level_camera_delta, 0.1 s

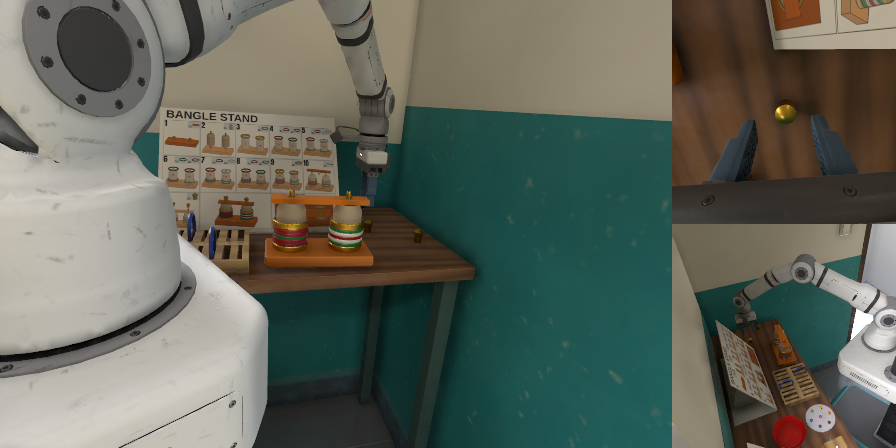R 91 216 861, 0 100 0, -17 0 99, 46. Base. Camera 302, 2 32 95, 100 -7 0

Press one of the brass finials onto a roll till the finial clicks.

R503509501 B500500500
